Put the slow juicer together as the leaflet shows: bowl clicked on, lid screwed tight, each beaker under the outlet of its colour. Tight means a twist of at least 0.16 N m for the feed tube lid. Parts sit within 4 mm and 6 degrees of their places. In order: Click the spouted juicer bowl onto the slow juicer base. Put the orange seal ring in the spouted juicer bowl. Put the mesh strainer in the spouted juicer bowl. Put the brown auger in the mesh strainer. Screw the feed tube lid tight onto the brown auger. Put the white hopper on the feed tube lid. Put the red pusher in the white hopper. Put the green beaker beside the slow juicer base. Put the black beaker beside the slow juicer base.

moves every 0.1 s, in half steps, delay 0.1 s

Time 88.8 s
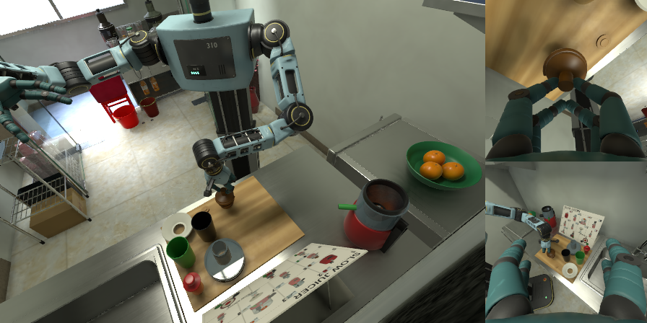C548 R375568361584545471463510408112t519434631i519566631m481566631r481434631e341584441 L466668377506598519406500533016t519516630i519483631m481494627r481506627e532620401

L610418474e594420481
L616424473502502500500e596418493
L618428473e589428506
L618430475e582440517
L618432475e577440523
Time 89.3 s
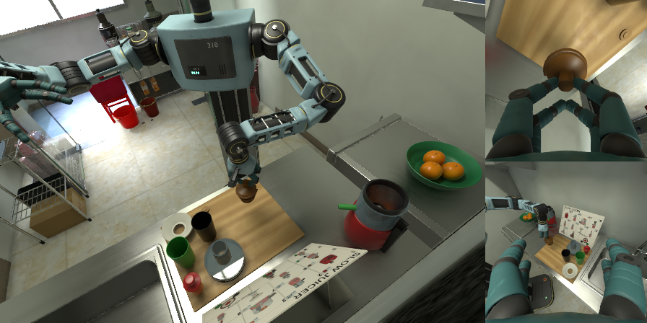C548 R376568361584545471463510408112t519434631i519566631m481566631r481434631e341584441 L491652371506598519406499534016t519516630i519483631m481494627r481506627e553604401

L620434474e572438528
L622434472500502500500e564442531
L622436472
L622436474500502498500
L622436474
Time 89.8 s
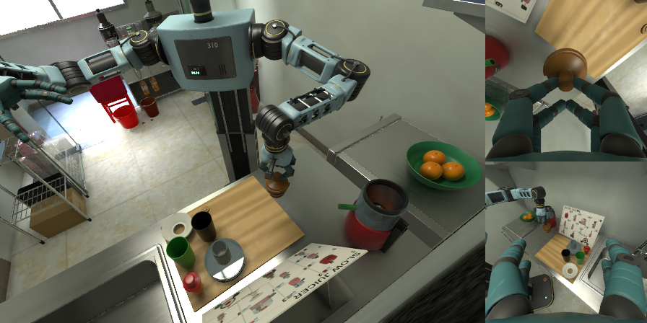C548 R376568361584545471463510408112t519434631i519566631m481566631r481434631e341584441 L517638365506598519406499535016t519516630i519483631m481494627r481506627e568592408

L622438474502502498500
L622440472
L622442472500502498500
L624444472500502498500
L624448474
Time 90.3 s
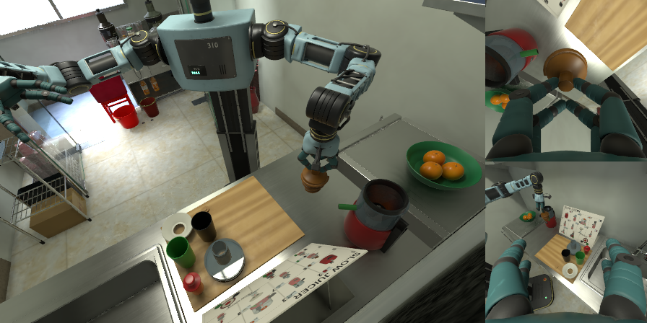C548 R376568361584545471462510408112t519434631i519566631m481566631r481434631e341584441 L544625358507598520407499536016t519516630i519483631m481494627r481506627e574586415

L626452474500502498500e509470509
L626458472e504464502
L629466469498502498500e499466494
L629482469498502498500
L621512468
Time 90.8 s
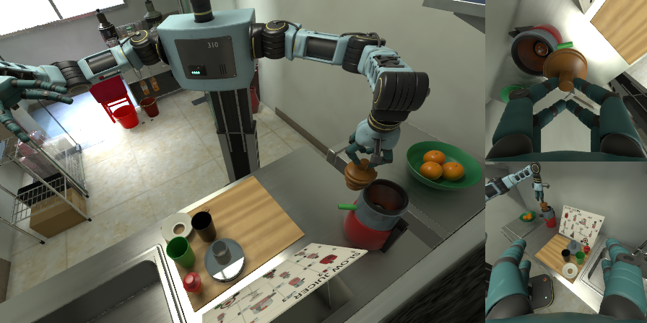C548 R376568361584545470462510408112t519434631i519566631m481566631r481434631e341584441 L571617351506598520407498537016t519516630i519483631m481494627r481506627e575580416

L605548470
L574582478500502496500
L543600487
L518590496
L504566502
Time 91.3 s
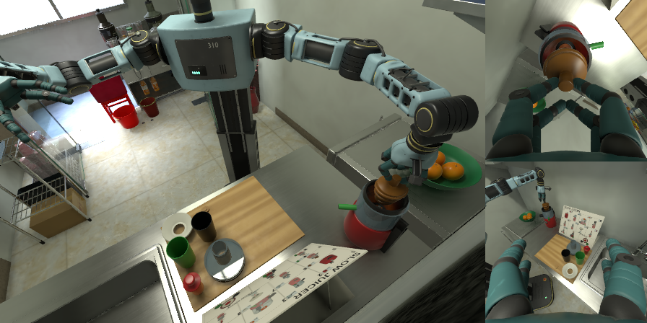C548 R376568361584545471462510408112t519434631i519566631m481566631r481434631e341584441 L587633347507598521407499537016t519516630i519483631m481494627r481506627e572583412

L498536502
hold
hold
hold
hold
hold
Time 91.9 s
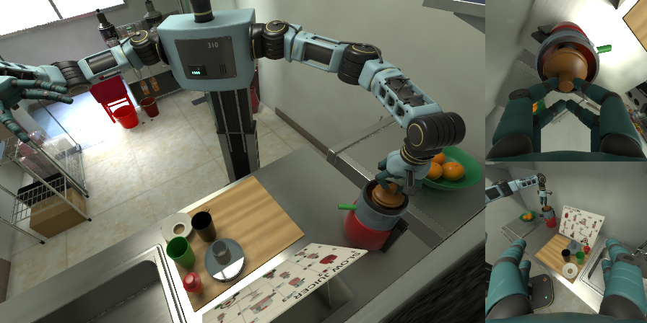C548 R376568361584545471462510408112t519434631i519566631m481566631r481434631e341584441 L587638346508598520407500538016t519516630i519483631m481494627r481506627e572585412

hold
L496496504
hold
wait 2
L498498504t500490497i500518492
L497502506
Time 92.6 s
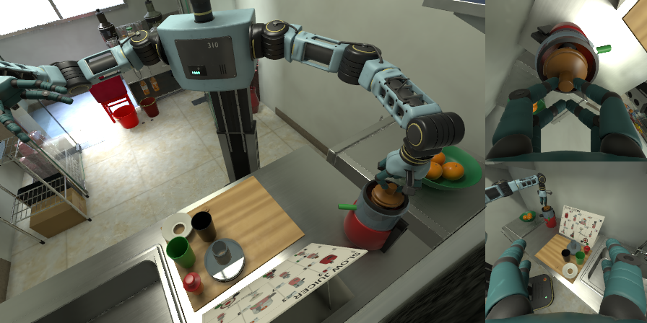C548 R376568361584545471462510408112t519434631i519566631m481566631r481434631e341584441 L587638346508598520407500538016t519516630i519483631m481494627r481506627e572585412

L497506510498500498500
L497508510
L499508508500500498500
L498510504
L498512502
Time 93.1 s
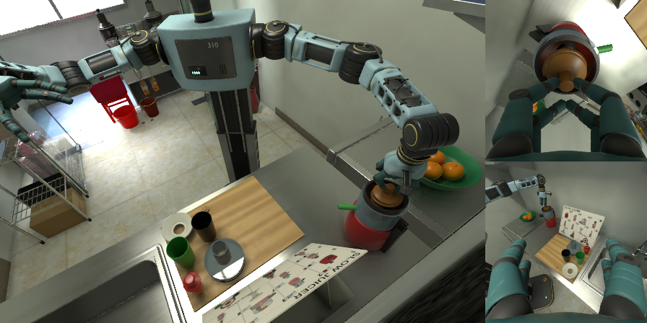C548 R376568361584545471463510408112t519434631i519566631m481566631r481434631e341584441 L587640348509598519407501538016t519516631i519484631m481494627r481506627e573586414

L498512502
L498510502
L498510504
L498510504
L498510504
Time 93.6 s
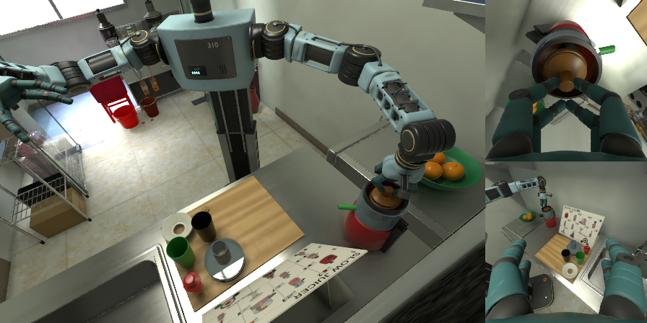C548 R376568361584545471462510408112t519434631i519566631m481566631r481434631e341584441 L586643347509598520407501538016t519516631i519484631m481494627r481506627e573587413

L498510504
L498512502
L498510502
hold
hold
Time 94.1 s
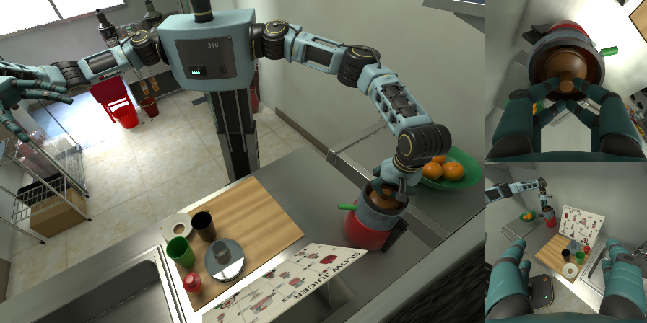C548 R376568361584545471462510408112t519434631i519566631m481566631r481434631e341584441 L586646347509598520407501538016t519516631i519484631m481494627r481506627e573587413

hold
Lt500495498i500509497m500502499r500497499
L500498504t500499500i500500499m500499500r500499500
Lt500502500i500498500m500498500r500502500
Lt500504500i500496500m500496500r500504500
Lt500508500i500493500m500490501r500511501
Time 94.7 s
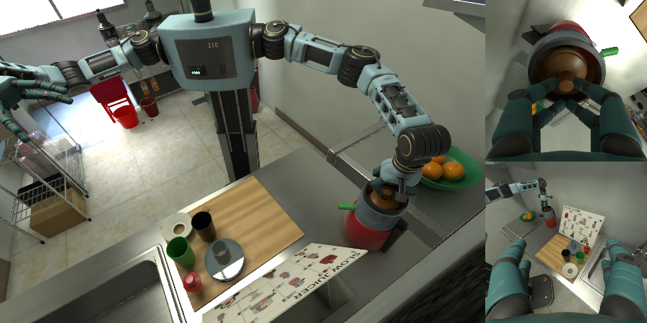C548 R376568361584545471462510408112t519434631i519566631m481566631r481434631e341584441 L586646347509598520407501538020t519518631i519481631m481492627r481507628e573587413

Li500493500m500488503r500513503
Lt500504500i500496500m500488503r500512503
Li500499500r500508502
Lt500499500m500495501r500505501
Lm500497501r500503501
